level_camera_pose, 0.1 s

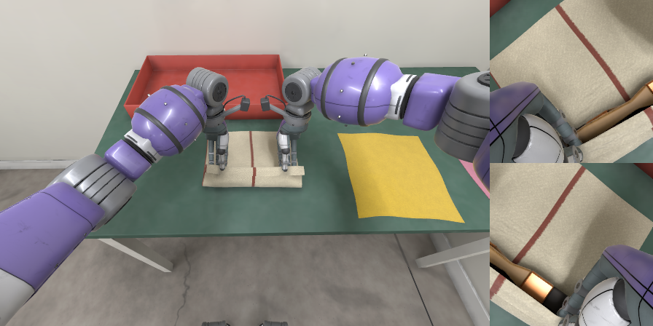R 110 495 335, 0 71 -71, 0 71 71, 0, tips 15 40 124, 22 50 126, 3 47 126, -13 47 122. L -65 495 334, 1 71 -71, 1 -71 -71, 0, tips 17 -47 121, 21 -58 126, 4 -51 124, -13 -49 121. Base. Head 0 55. Camera 547, 0 82 57, 100 0 0
R528624334500571429500571571000t500500500i500500500m500500500r500500500 L484624334501571429501429429000t500500500i500500500m500500500r500500500 B500500500 E500500

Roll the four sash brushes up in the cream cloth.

R528624336500571429500571571001t506538478i497475487m502488492 L484624336501571430501430429000t503472483i498524488m501508496 E501500
